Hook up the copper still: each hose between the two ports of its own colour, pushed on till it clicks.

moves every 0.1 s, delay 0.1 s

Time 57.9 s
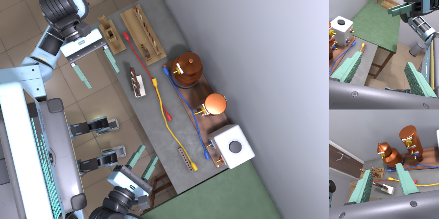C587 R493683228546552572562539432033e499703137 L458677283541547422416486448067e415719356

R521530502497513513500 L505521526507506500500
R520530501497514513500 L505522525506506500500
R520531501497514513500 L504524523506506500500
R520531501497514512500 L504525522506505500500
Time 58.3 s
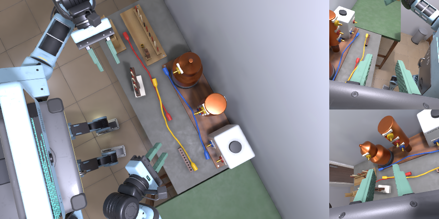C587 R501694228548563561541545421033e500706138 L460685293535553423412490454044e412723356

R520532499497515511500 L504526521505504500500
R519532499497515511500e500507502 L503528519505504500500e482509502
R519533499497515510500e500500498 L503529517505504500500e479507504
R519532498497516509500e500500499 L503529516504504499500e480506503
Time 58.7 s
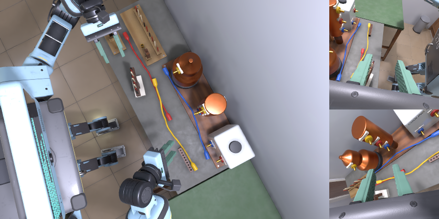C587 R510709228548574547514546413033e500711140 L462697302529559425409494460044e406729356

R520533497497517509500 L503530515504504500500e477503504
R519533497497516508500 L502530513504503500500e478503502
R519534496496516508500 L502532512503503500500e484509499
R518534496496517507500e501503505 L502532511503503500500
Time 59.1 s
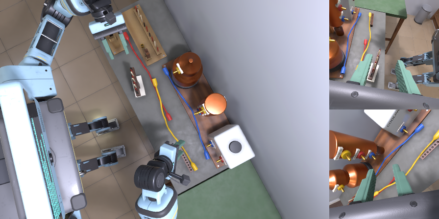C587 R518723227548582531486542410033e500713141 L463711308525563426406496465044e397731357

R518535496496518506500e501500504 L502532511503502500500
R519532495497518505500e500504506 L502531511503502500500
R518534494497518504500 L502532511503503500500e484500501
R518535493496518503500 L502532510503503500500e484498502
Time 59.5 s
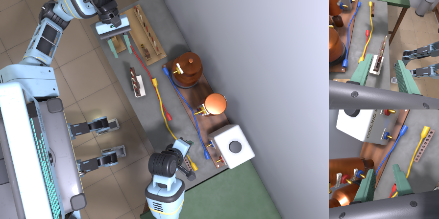C587 R527739225546588514458535416033e500715144 L463725313522566428405498469044e392736356

R518534493496518503500 L502531509503502500500
R518534493496518502500 L502531508503502500500
R517534493496518501500e501502511 L503529504503503500500
R517534492495518500500e501500512 L503526499503503500500
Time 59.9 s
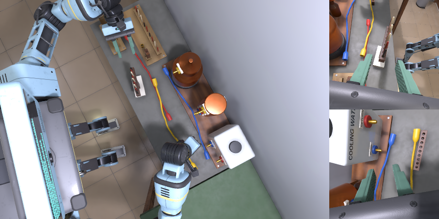C587 R535754222544590495435528429033e500721149 L464739317519569430404499473044e386738355

R518532491495518499500e500506514 L502520495
R517533491496518499500 L501515494501501500500
R517534491496517499500 L501509496501501500500
R517535490496516498500
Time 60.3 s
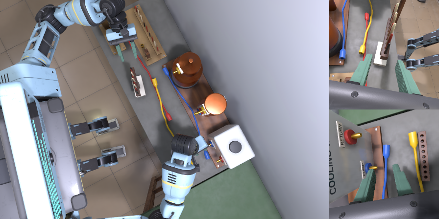C587 R543769218541588477418524448033e500723155 L465747315517570431403500476044e386741354

R514534491497512498500
R510529493498506499500
R506519495
hold
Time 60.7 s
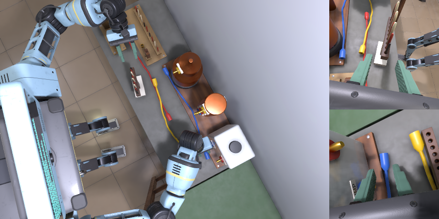C587 R548783214538586467412524460033e498729161 L465747315517571431403500476044e386741354

hold
hold
L500502499
L500508493
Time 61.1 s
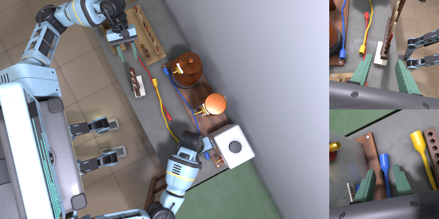C587 R548783214538586468412524460033e498730161 L465747315517571431403500476044e386741354

L500515486500501500500
L501520482
L504520481
L504518482
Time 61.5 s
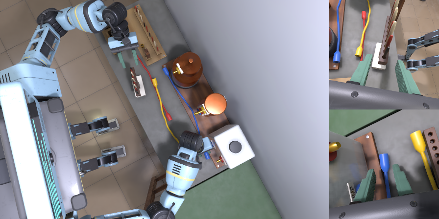C587 R548783214538586468412524460033e498730161 L465754309516571431403500477044e386745352

L504515485
L502510490
L501505496
hold
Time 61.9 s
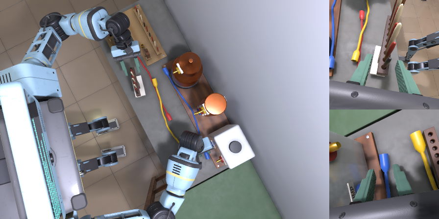C587 R548783214538586468412524459033e498730161 L467760303516571431403500477044e387749350

hold
L500500500500500500460
L500500500500500500460
L500500500500500500463
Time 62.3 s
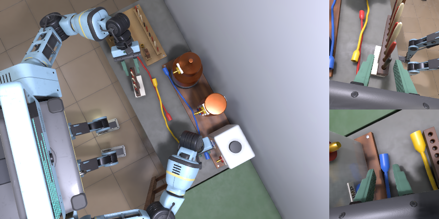C587 R548783214538586468412524459033e498730161 L467760303516571431403500477030e387749350

hold
hold
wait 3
L501487502
L502473504500499500500
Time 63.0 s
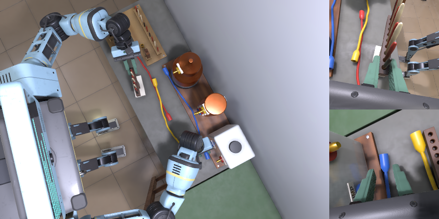C587 R548783214538586468412524459033e498730161 L467760303516571431403500477017e387749350

L506462511500497499500
L509456517500495499500
L511453521500495500500
L512453522500495500500
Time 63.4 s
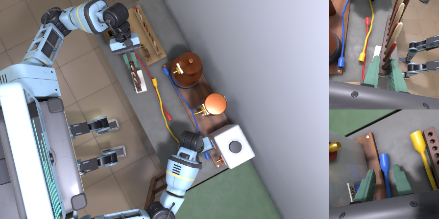C587 R548783214538586468412524459033e498730161 L469745308520571432404500472017e391742353

L514455524499494499500
L516459528499492499500e515476507
L519469535500491500500e511474507
L522479542500489500500
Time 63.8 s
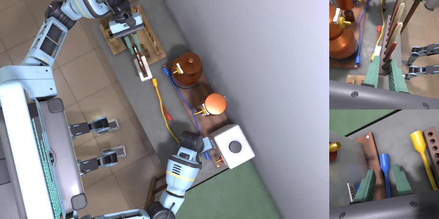C587 R548783214538586468412524459033e498730161 L476725319526571434407500463017e400732356

L525493546499488499500
L526505547500488499500
L525512546500488500500
L525516545500489500500
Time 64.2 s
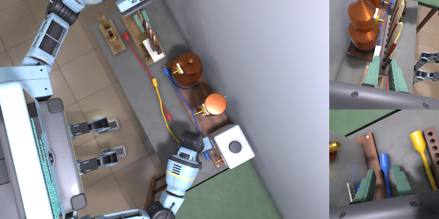C587 R548784214538586468412524459033e498730161 L486721339537571440415500448017e404726357

R500500500 L523522542500490500500
L521529537500490500500
L517536530500492499500
L512541522500494500500
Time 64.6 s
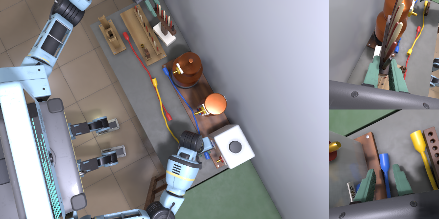C587 R548784214538586468412524459033e498730161 L496730357546571446424500435017e409725356

L508543514500496500500
L505541509
L502535505500499500500
L501527502
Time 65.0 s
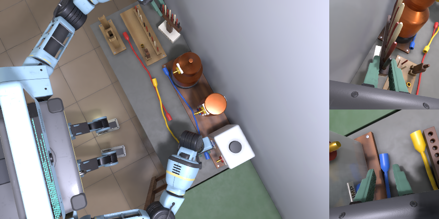C587 R548784214538586468412524459033e498730161 L500750365549571449428500431017e409732354

L500514500
L500504499
hold
hold
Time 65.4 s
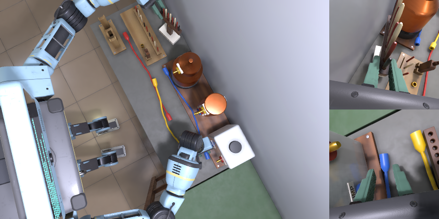C587 R548783214538586468412524459033e498730161 L500756365549571450428500430017e409733354

L500506500
L500513499
L500512499
L500506500500500499527
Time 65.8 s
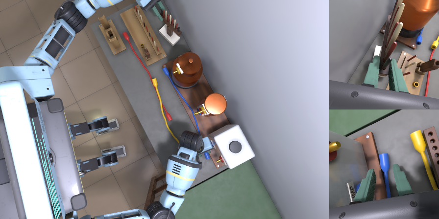C587 R548784214538586468412524459033e498730161 L500760364549571450428500430017e409734353

hold
hold
hold
hold
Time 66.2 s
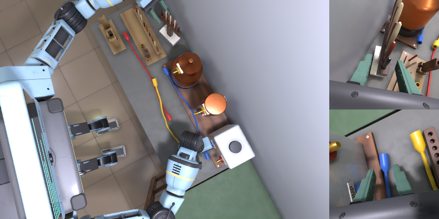C587 R548784214538586468412524459033e498730161 L500760365550571450428501430044e408735353

hold
R501502498 L493491507499498502500
R502504496 L486481514498495504500
R502506495 L481473519497494504500
R502507496 L479471519497493505500
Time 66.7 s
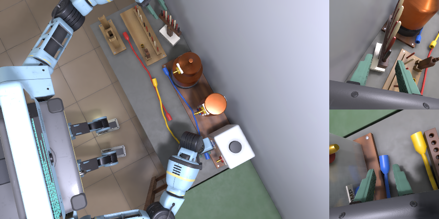C587 R549785213538586468412524460033e497730160 L496755369549572451432497427044e406733355

R503507496 L482477512496491508500
R503507496 L487486502495489510500
R503508497 L493493492495487510500
R504508497 L495499486495486510500e489503502
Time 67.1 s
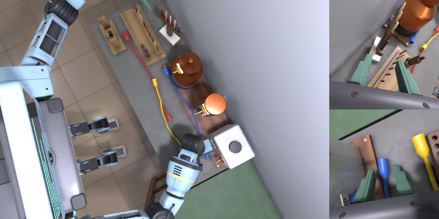C587 R550788211538586468412524460033e497731159 L489746372548575454445484418044e402727358

R503507497 L496502484494486511500
R503507497 L497502485494486511500
R503506498 L497501486495487510500
R502505499 L498501487496489508500
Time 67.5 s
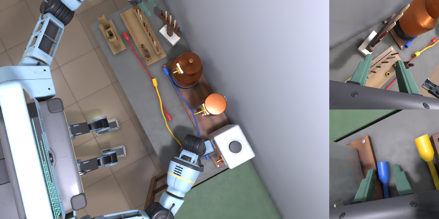C587 R552791210538586468412524460033e497733159 L488746366545579458468470410044e397728358

R502503499 L498501491497493506500
R501503499 L499501495498496504500
R501503499
hold
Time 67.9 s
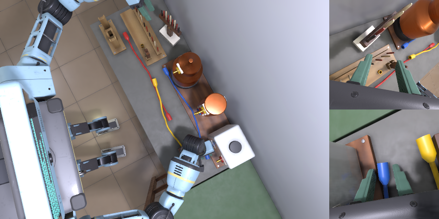C587 R552792210539586468412524459033e496733159 L487747362543581459479465409044e396728358

R501503499500500500467
hold
hold
R499504498500500501500
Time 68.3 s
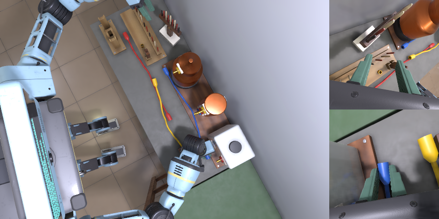C587 R553792210539586468412525459020e496733159 L487747362543581459479465409044e396728358

hold
hold
R496501497499499502500
R492499495498498504500
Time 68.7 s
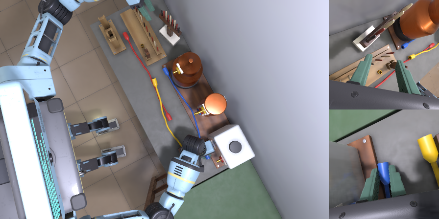C587 R552792210539586468412525459019e496733159 L487747362543581459479465409044e396728358

R490499494497497507500
R490499495496496509515
R493500498
R498500500499499502500
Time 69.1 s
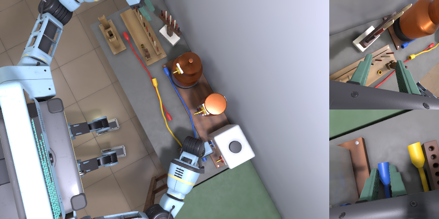C587 R548792207532588466412514454028e497733157 L487747362543581459479465409044e396728358

hold
R500500500499500500500
R500502499493499500500
R501503499486498501500
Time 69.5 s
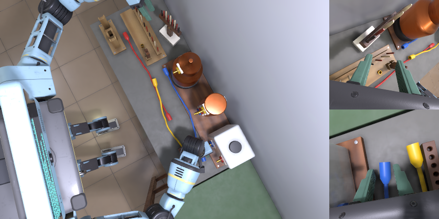C587 R548792207532588464413512453034e497732158 L487747362543581459479465409044e396728358

R501503499484498501500
R500503499485498500500
R500502499491498500500
hold
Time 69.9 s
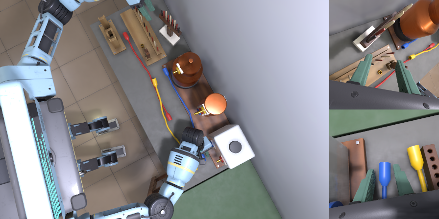C587 R548793207532578447414500449034e496732168 L487747362543581459479465409044e396728358

hold
R500500500500500500466
hold
hold
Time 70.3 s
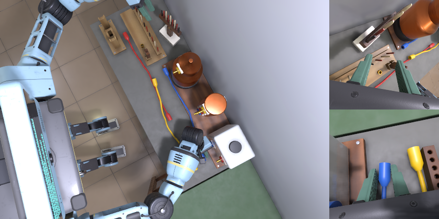C587 R548793207532578446414500448021e496732170 L487747362543581459479465409044e396728358

hold
hold
hold
R500493501501500500500e503491498 L498500496498496503500
R500485501502500501500e506484495 L497501491497492506500
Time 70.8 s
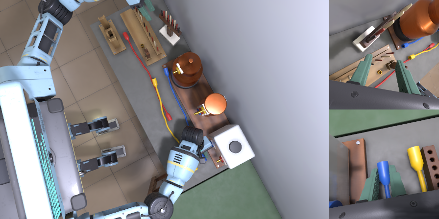C587 R548792207532578447414500448020e496731169 L487747361542581459482463409044e395728358

R500479499503500502500e507484491 L496501487496490508500
R499478499504499504500e505487487 L495502484495488510500
R498473500507499505500e505486484 L495501483495487511500
R497471500508499506500 L495501483495486511512
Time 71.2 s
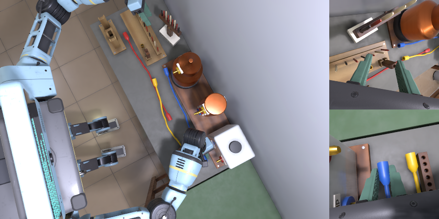C587 R548783207530582451415500447020e498726166 L485747356538584461501457410044e394727359

R497469501509499506500 L494501483495486511500
R497467503509498506500 L494502483495487511500
R497465504508498506500e504477488 L495501483494487511500
R496466504508499506500e504474490 L495501482494486511500
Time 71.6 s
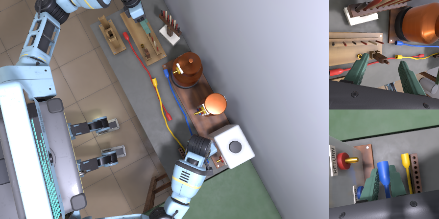C587 R547769207523590463416499445020e500719159 L483748348532587462527453416056e393727359

R496466505508499506500e503472491 L494501482495486511500
R496466504508499506500e502474492 L494501483495487511500
R496466504508498506500e501474493 L495501482494487511500
R496466504509498506500e500476493 L497501480494486511500
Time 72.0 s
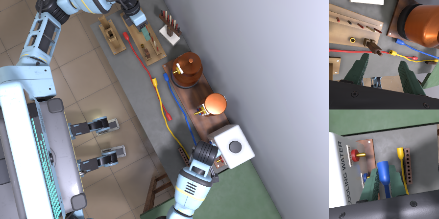C587 R545754209515596475417498444020e502707155 L480748340526588461552453428056e394727359

R496466504509499506500 L498501478495486511500
R495467504509499507500e499482495 L499502476495487511500
R495469503509498507500e498480493 L501502474495487511500
R496470503510498507500 L503501472494486511500
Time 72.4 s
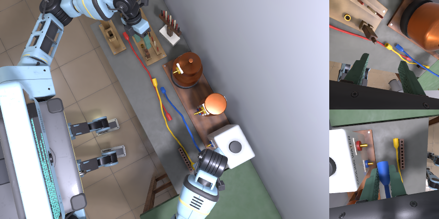C587 R543739211506599488419498442020e501698152 L479749330519589459573459445056e397728358

R496473502510499506500 L505502469494486511500
R496476502509499506500 L507503467495486511500
R496477501509498506500 L509501465495487511500
R496479501509498507500e498491495 L510502463494487511500
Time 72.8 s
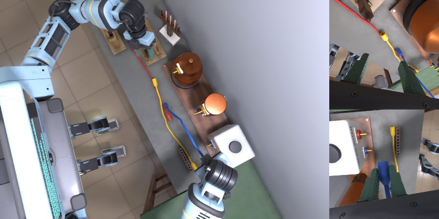C587 R541727212497600503420499440020e501693149 L482750316514589456589469465056e404731356

R496481500509499507500e497488493 L513502461494486511500
R495481500509498506500 L514502459495486511500
R495482500509498506500 L515502457495486511500
R496483500509499507500 L516503456495486511500
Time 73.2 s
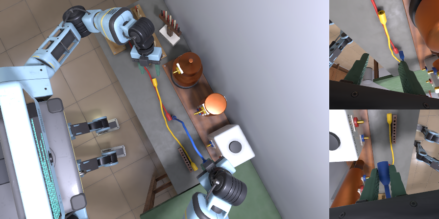C587 R539719212487598516422500437020e500689147 L488751299508587451598483487056e416735350

R496484500508499506500 L516503456494486511500
R496485500507498505500 L516503457494486511500
R497488500506499504500 L513507461495487510500
R498491500505500503500 L511511466495488509500e516513480
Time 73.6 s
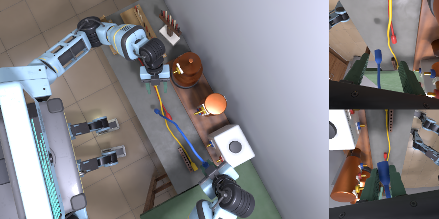C587 R537712212478594527423501436020e500689145 L495753279505584445600500509056e428739341

R499496500503500502500 L507515475496490508500
L503516485497492506500
L501511494
hold
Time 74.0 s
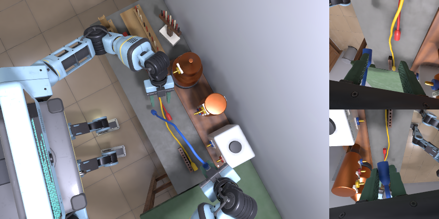C587 R537710212476592530423501436020e499689145 L497759270504581442597511523056e433744335

hold
hold
hold
hold
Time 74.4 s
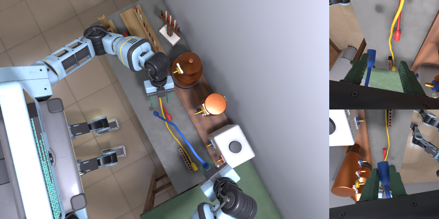C587 R537710212476592530423501436020e499689145 L497759270504581442597511522056e432745334

hold
hold
hold
hold
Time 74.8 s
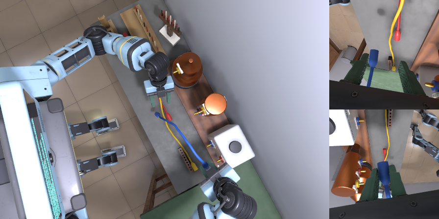C587 R537710212476592530423501436020e499689145 L497759270504581442597511522056e432745334

hold
hold
hold
hold
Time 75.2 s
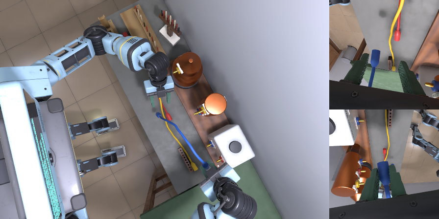C587 R537710212476592530423501436020e499689145 L497759270504581442597511522056e432745334

hold
hold
hold
hold
